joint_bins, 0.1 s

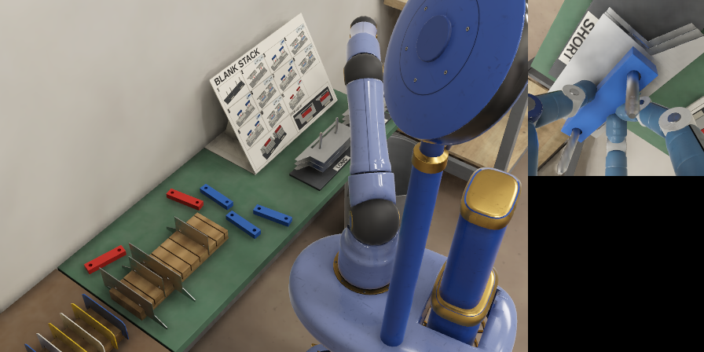R joints 58 50 -13 62 5 65 -67, 304 -564 86, -5 -11 -99, 100 -1 -5, 15, tips 0 -27 147, 0 8 145, -10 7 142. Torso joints 517. Base. Camera -226 1026 1379, 34 -63 -70, -88 -47 -1

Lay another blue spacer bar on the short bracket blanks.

128 128 128 128 128 128 128 1 128 125 129 130 132 131 126 129 129 128 128 128 128
